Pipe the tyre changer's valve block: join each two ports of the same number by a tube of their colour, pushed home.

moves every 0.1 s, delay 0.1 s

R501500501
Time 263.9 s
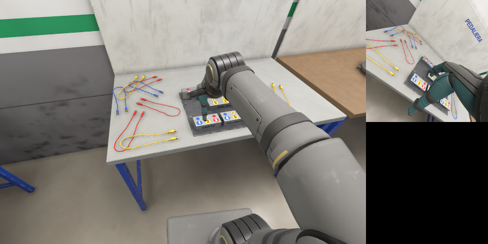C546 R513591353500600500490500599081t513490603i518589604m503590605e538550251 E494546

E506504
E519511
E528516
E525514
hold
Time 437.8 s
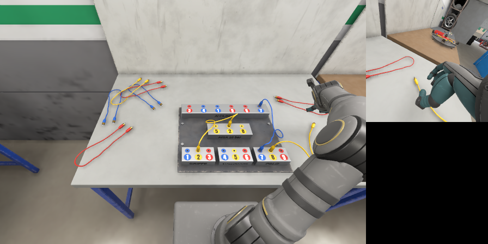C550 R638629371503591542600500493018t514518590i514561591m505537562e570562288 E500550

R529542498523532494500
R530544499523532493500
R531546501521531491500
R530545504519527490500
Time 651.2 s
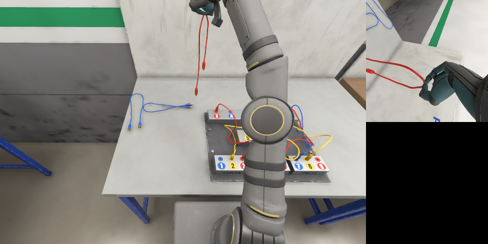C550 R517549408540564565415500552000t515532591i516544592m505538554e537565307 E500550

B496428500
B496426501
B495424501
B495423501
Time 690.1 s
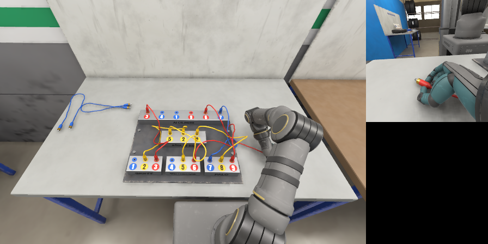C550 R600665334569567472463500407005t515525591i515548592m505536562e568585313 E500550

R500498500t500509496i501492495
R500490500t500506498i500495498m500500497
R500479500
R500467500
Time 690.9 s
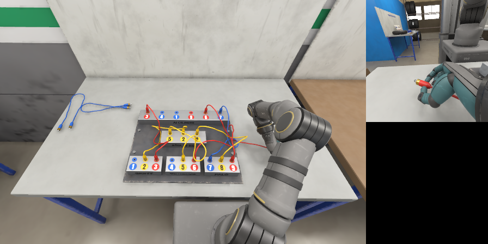C550 R600653334569567473463500407004t514525591i516547592m505538558e566579309 E500550

Rt501507497m500500497
hold
hold
Rm500500498
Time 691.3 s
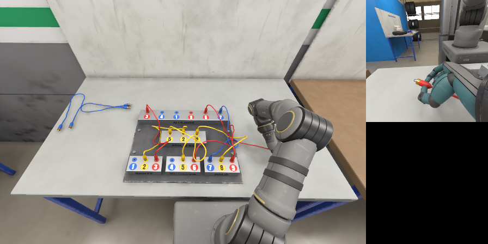C550 R600652334569567472463500407004t514526590i516547592m505538555e566578309 E500550

R501496502500498500500
R502483505501494502500
R503471512501487504500
R505463521502478507500
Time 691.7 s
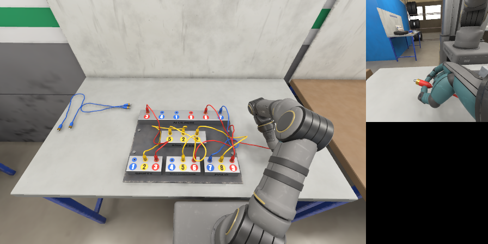C550 R600650334569567475466500406004t514526590i516547592m505538554e566577308 E500550

R508464530501470508500
R509468535501466510500
R509472538500463510500t501507497m500500499
R509475537499463511500t501508497i501493496
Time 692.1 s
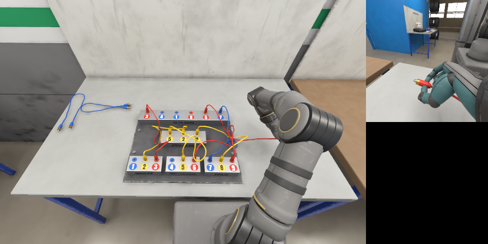C550 R602640344567574496495500400004t514526590i516547592m505538554e563570304 E500550

R508476536498462511500t501507497
R506477535497462511500t501508497
R504476535496462510500t501507498
R502476534496462510500t501508497e500488484
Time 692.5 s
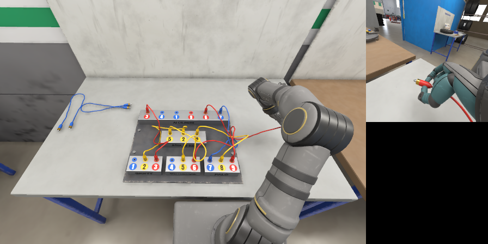C550 R604633356554582520534500406004t514526590i515547592m505538553e561565300 E500550

R501475534495463509500t501507498
R499474535494463509500t501506498i501494497
R497472536493462508500
R495470538492462507500
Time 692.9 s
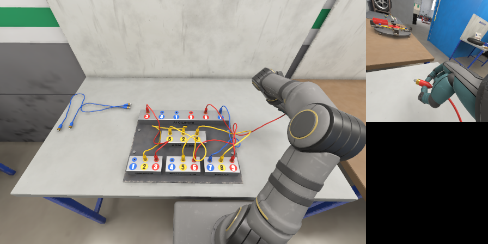C550 R604625367535588533568500426004t514526591i515547592m505538553e561562295 E500550

R494469540491463506500t501507497
R493469540491466505500t501509497i501492496
R493473537493472504500t502510496i502491495
R495481525495481502500t502511495i502490494
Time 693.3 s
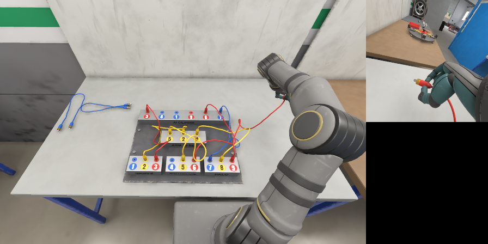C550 R601616379516593534590500457003t514527590i515547592m505538553e561561295 E500550

hold
Rt501507497i501493496
Rt501505498i501494497
hold
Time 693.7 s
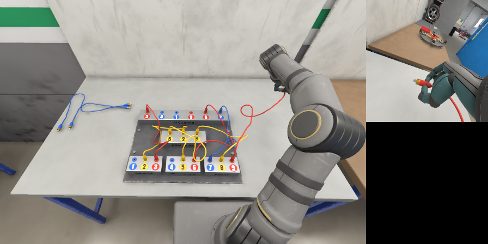C550 R600613384511594532595500469003t514527590i516548592m505538553e562563296 E500550

hold
hold
hold
hold
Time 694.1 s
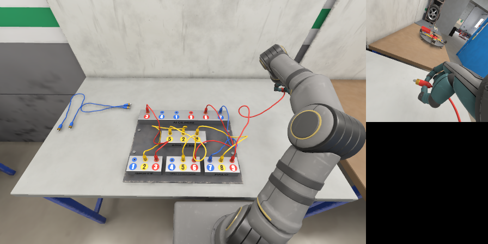C550 R600613384511594532595500469004t514526590i517548592m505538553e562563296 E500550

hold
hold
hold
hold
B500505500
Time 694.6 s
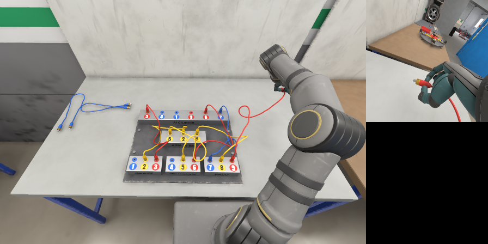C550 R600613384511594532595500469004t514526590i517548592m505538553e562563296 E500550

B500516499
R499499500 B501532499
B501546498
B502556498
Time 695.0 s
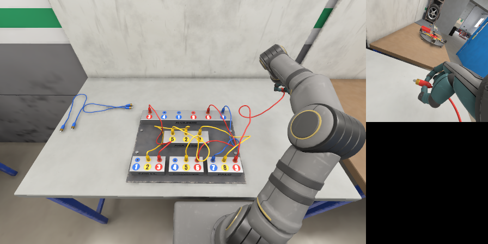C550 R600613384510594533595500469004t514527590i517548592m505538553e558563296 E500550

B502561497
B502563497
B501560497
B501553498
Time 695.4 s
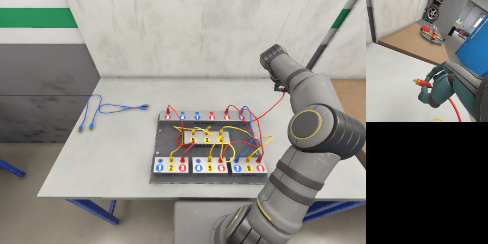C550 R600613383511594532595500469004t514527590i517548592m505538553e559563296 E500550

B501541499
B501527499
B500512499
hold
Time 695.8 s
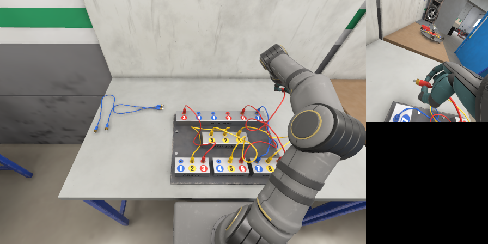C550 R601612383511594532595500469004t514527590i517548592m505538553e563563296 E500550

hold
hold
hold
hold
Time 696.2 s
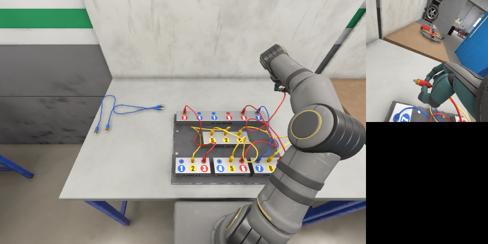C550 R600613384511594532595500469004t514527590i517548592m505538553e562563296 E500550

hold
hold
hold
R487499503493493502500
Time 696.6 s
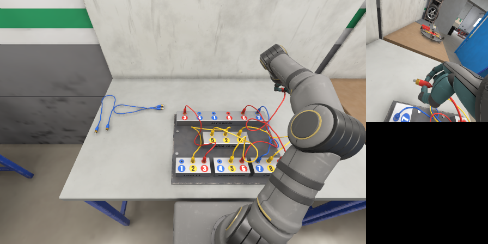C550 R600613384511594532595500469004t514527590i517548592m505538553e562563296 E500550

R473498506486486503500
R462498509478479504500
R459498510474475504500
R460498510472474503500
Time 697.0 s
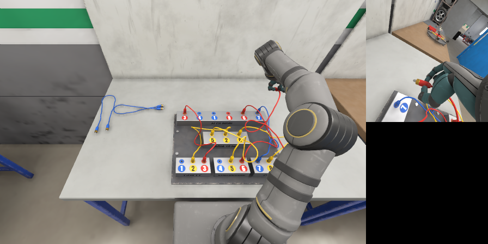C550 R593612385504598520598499482004t514527590i517548592m505538553e561564298 E500550

R461498509471473501500
R462500509471473499500
R463501509471472496500
R463504509472473494500
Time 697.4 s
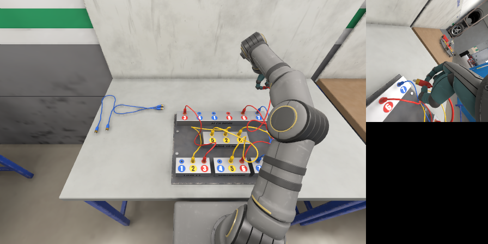C550 R580612387502599490599499511004t514527590i517548592m505538553e557570307 E500550

R463506508472473492500
R463510508473473490500
R464515507474473488500
R466521506475472486500t502506498
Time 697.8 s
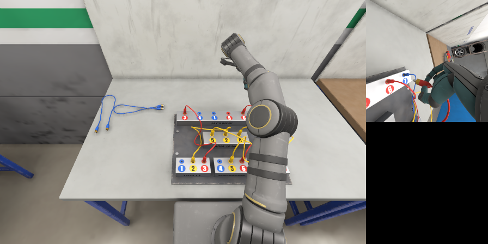C550 R568614389520590461590499543004t514527590i517548592m505538553e548578316 E500550

R468528505476472485500
R472538504477473483500
R476546504480475483500
R482553503486482487500
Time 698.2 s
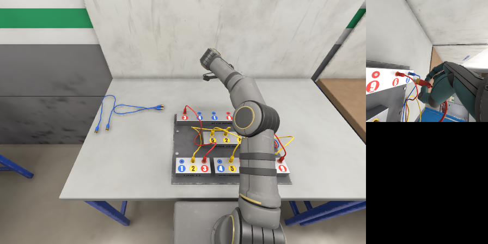C550 R560624390547573450574499567004t515526590i517548592m505538553e542582319 E500550

R487555502492489493500
R491550501
R495542500i500493496
R498527500
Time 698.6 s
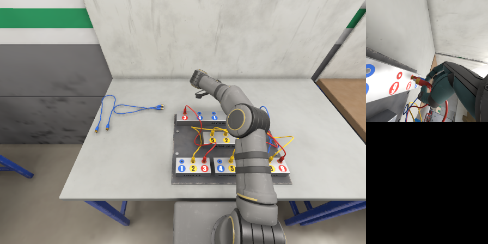C550 R557640391556566450567499574004t515526590i516548592m505538553e540587322 E500550

Ri500494496
hold
hold
Ri501494497
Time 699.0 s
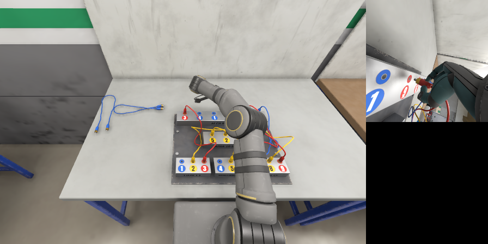C550 R556643391556566450567499574004t515526590i515547592m505538553e540589322 E500550

hold
hold
R501501500498500502500
R501503500495500504500
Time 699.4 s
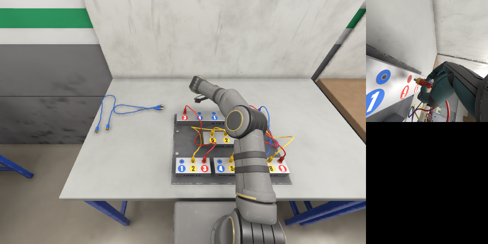C550 R556643391556566450567499574004t515526590i515548592m505538553e540589322 E500550

R501505500493500505500
R502505500493500505500
R501505500495500504500
R501505499
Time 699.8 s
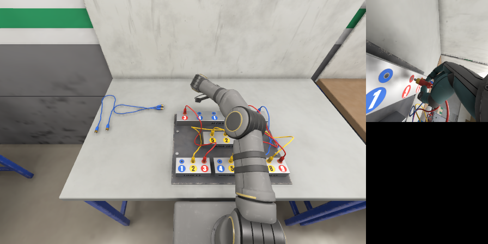C550 R557645390553565446567507574004t515526590i515548592m505538553e540591323 E500550

R501504499
R501504499
R500504500
R500505500
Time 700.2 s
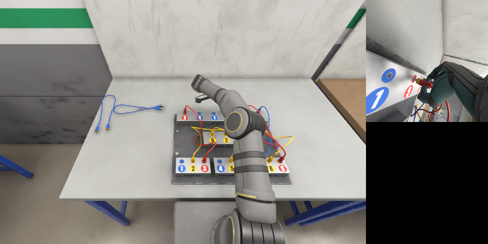C550 R557646390552565445567510574004t515526590i515548592m505538553e540592324 E500550

Rt500506498i501493496
Rt501508497i502492495
Rt501509497i502491495
R500502499499500500500t501510496i502490494
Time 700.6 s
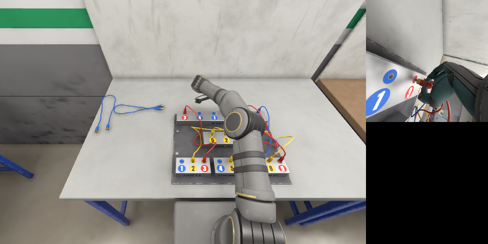C550 R557647391552566445567509574003t514527590i516548592m505538553e540592324 E500550

R500502499t502511496i502489494
Rt502512495i502488493
R500502499t502514494i503486491
R500504499t503518491i504483488
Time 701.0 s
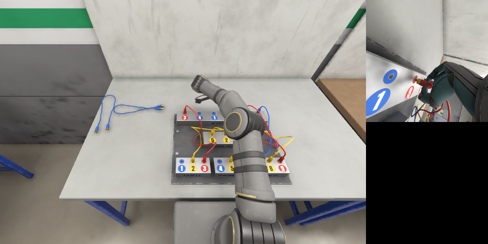C550 R557647390552565444567510574003t514527590i515548592m505538553e540592324 E500550

R499505498t503518490i504482487
R498507498
R497508498
R497508498t503517491
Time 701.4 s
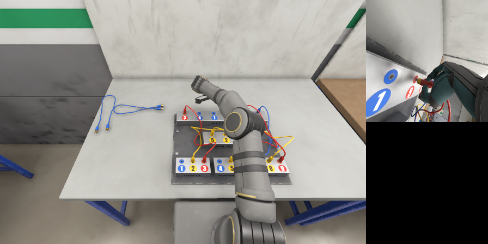C550 R557647390552565445567509573002t514528589i515548592m505538553e540592324 E500550

Rt503517492
hold
hold
R498507499t504523486i506476479
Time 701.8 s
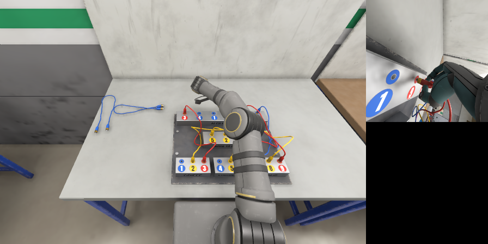C550 R556648390552565445567509573002t514529589i515548592m505538553e540592324 E500550

R497509498t505525483i507474476
R497510498
R496511498t505526482i507474477
R496511499
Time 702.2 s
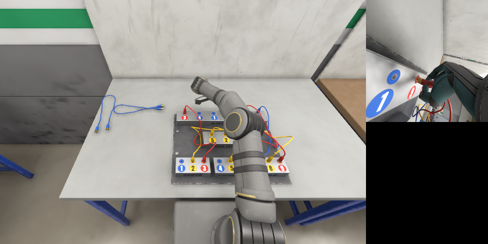C550 R556648390552566445567509573001t514529588i515549592m505538553e540592324 E500550

hold
hold
R498507499
hold
hold
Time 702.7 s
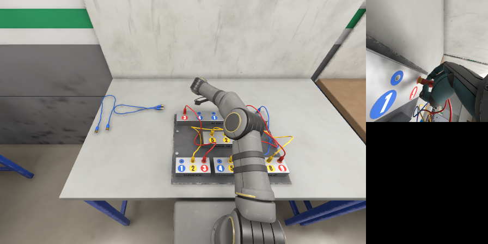C550 R556649390552565445567509573000t514531588i515550592m505538553e540593324 E500550

R499503499499500500500
R500500500t505524483
R500499500t504517491i505479485m500500502
R500499500500500500500t501501499i501496496m500499506
Rt499490502i499510499m500500507
Rt499488501i499512499m500500505
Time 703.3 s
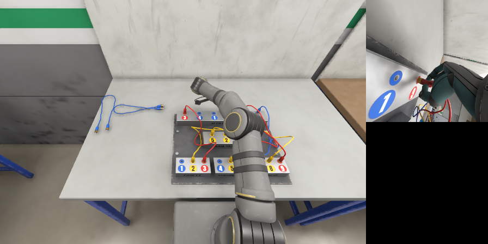C550 R556648390552565445568509573001t515530589i515549592m505537555e540593324 E500550

Rt499487502i499513500m500500506
Rt499493501i499506501
Rt500498500i500501500m500500505
Rm499501504
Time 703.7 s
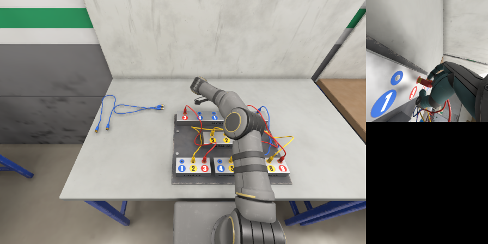C550 R556648390552565445567508573020t513517591i514562591m506536561e540592324 E500550

R501499501i500499500m499501504
R499495503t500501500m499501504
R496486505
R493475507
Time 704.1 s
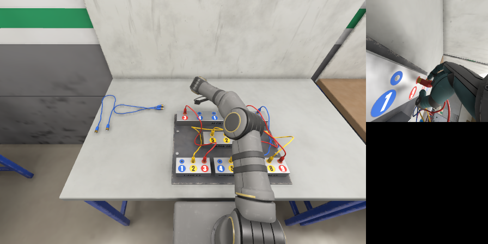C550 R556648390552565445567509573019t514517590i514561591m505536563e540593324 E500550

R493459507m500501500
R493447506m501500498
R496439504
R497437502
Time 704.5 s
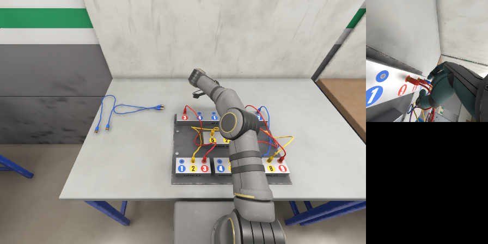C550 R554638392552565445568509573018t514518591i514561592m505537564e537592324 E500550

R499441501
R499449501
R500466500
hold
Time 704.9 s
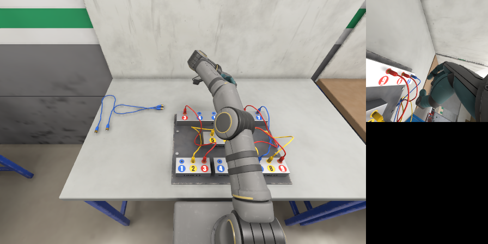C550 R553620393552566445567509573018t514518591i514561592m506537563e532590323 E500550

hold
R501497500
hold
hold
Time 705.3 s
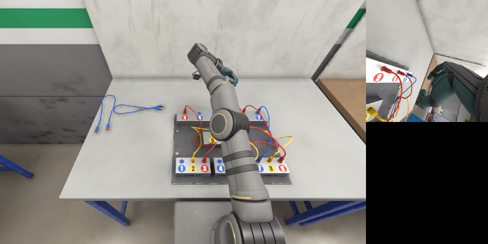C550 R553615393552565445567509573018t514518591i514561592m506537563e530592323 E500550

hold
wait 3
R501500499
hold
R501500499
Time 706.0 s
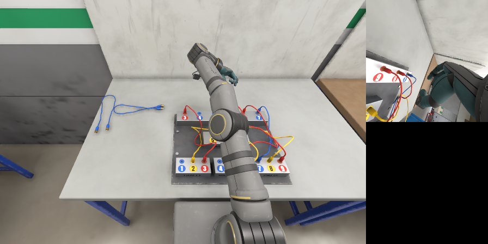C550 R553615393552565445567509573018t514518591i514561592m506537563e530592323 E500550

hold
hold
hold
hold
B499506500
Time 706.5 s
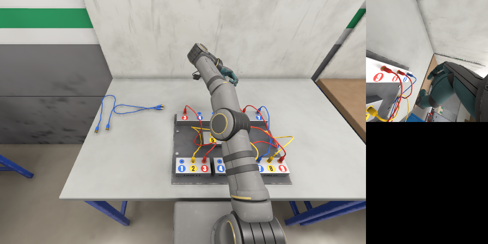C550 R553615393552565445568509573018t514518591i514561592m506537563e530591323 E500550

B497516500
B495529500
B493541500
B492551500
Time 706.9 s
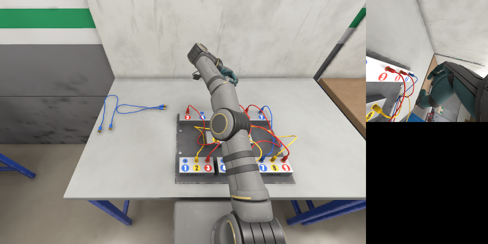C550 R552615393551565445568509573018t514518591i514561592m506537563e527591323 E500550

B490559501
B489564501
B488568500
B489569500
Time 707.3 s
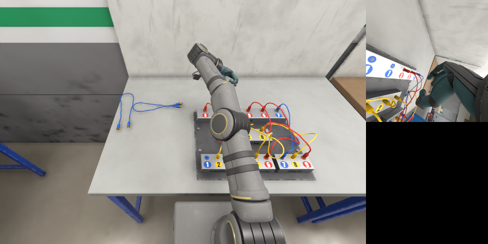C550 R553615393552565445568509573018t514518591i514561592m506537563e530591323 E500550

B489568500
B489564501
B490558500
B492550500
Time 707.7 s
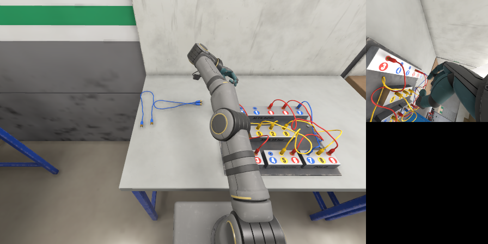C550 R553615393552565445568509573018t514518591i514561592m506537563e531591323 E500550

B494540500
B495529501
B497517500
hold
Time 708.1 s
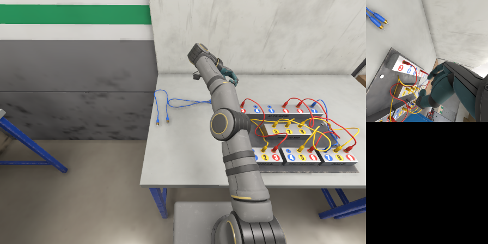C550 R553615393552565445568509573018t514518591i514561592m506537563e531591323 E500550

hold
hold
hold
hold
